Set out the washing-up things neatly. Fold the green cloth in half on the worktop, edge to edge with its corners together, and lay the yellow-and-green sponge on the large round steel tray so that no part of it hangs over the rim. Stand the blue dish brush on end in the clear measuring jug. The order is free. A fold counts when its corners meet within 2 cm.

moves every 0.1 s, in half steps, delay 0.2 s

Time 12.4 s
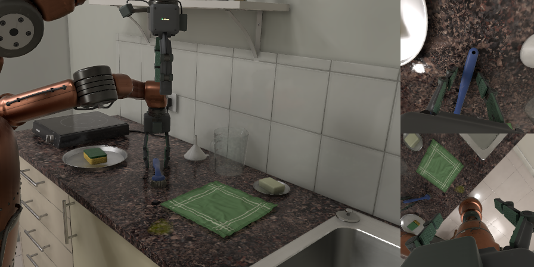C517 R479541472500600500518500402138e419504414 L462634593500600500599500514053e430550512

L498500500500500500460
L498498500500500500466
L500498500
hold
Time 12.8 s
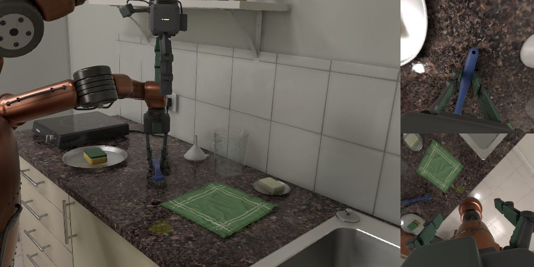C517 R479541472500600500518500402138e419504414 L462635593500600500599500514026e430550512

hold
hold
hold
hold
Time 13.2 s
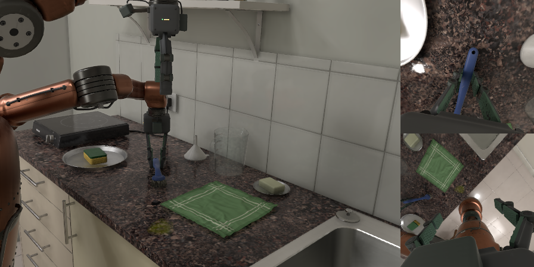C517 R479541472500600500518500402138e419504414 L462634593500600500599500514025e430550512

L500484498
L500466500502502498500
L500436500504504496500
L500412500503506494500
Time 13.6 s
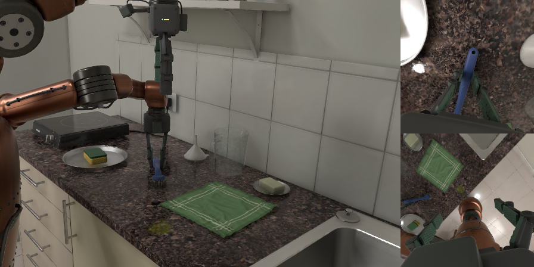C517 R479541472500600500518500402138e419504414 L462632593500600500599500514025e429549511

L506390499507512489500
L514382499511518485500e468440477
L524392498516526480500e465444465
L532408499520530476500e466454461
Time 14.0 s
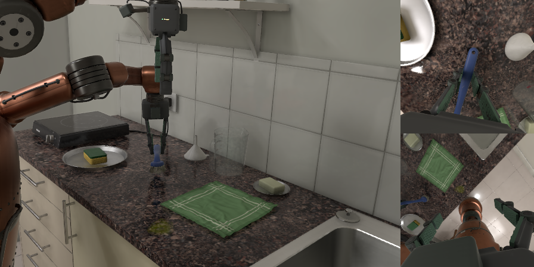C517 R479541472500600500518500402138e419504414 L463616594506600504599493507025e425541508

L536426499522532474500e470466461
L538436498522532474500e470470463
L540438498522534474500
L540438498522534474500
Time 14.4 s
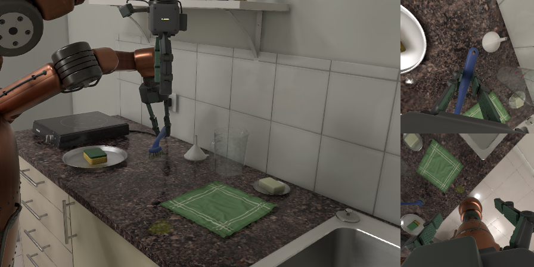C517 R479541472500600500518500402138e419504414 L469601593522596514597479487025e420534501

L538438498521532472500
L538440496521532472500
L538440496521532472500
L538440496523534472500
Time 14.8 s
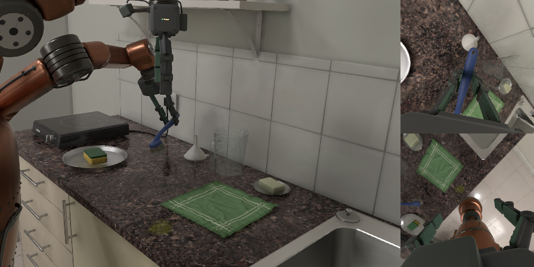C517 R479541472500600500518500402138e419504414 L476591593541589520588467465025e415530497

L538438498521534472500
L538440498521534472500
L538438498522532474500
L538438496521532472500e490484503
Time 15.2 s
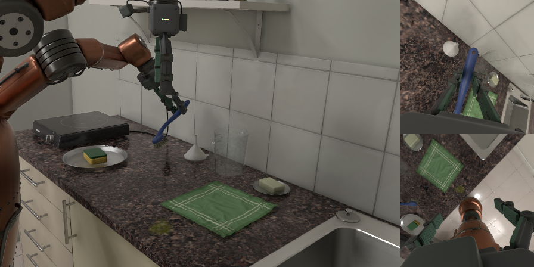C517 R479541472500600500518500402138e419504414 L483580592559578521572460443025e412527495

L538438496521532472500e493486509
L538440496521534472500e497488514
L538440496523534472500e502492518
L540438496523534472500e502490524
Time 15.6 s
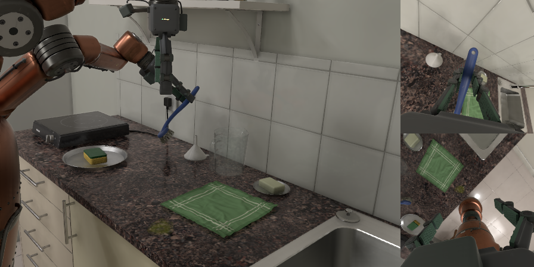C517 R479541472500600500518500402138e419504414 L490570592575564517553459426025e411525496

L538438496521532472500
L538438496522532474500
L538440496522532474500
L540440496521534472500
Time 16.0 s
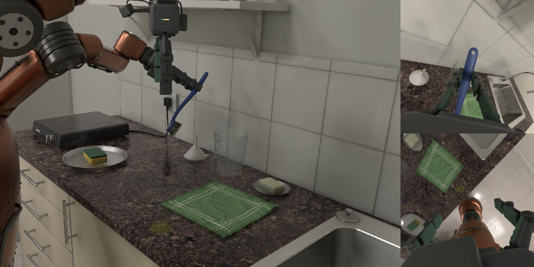C517 R479541472500600500518500402138e419504414 L497559591587549509530463412025e412523500

L542444494521534472500
L548448493521534472500
L556456495521534472500e520508558
L568466494521534472500e524516562
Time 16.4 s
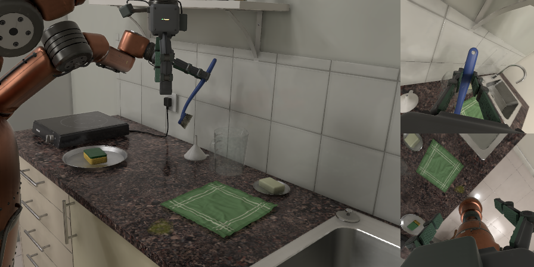C517 R479541472500600500518500402138e419504414 L504550591594534496506473404025e415524508

L584478492521532472500e531526573
L596490491521532472500
L602500490520530474500
L596508491518526476500
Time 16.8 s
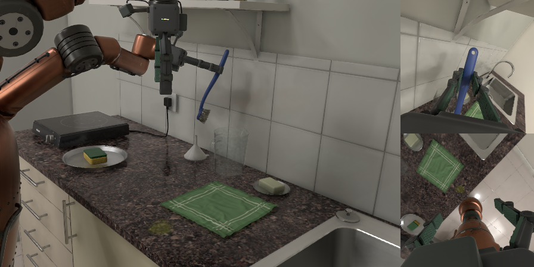C517 R479541472500600500518500402138e419504414 L518545589596521480482487402025e420528520

L578510493514520481500
L556506495509514487500
L530502497
L512500497502502496500
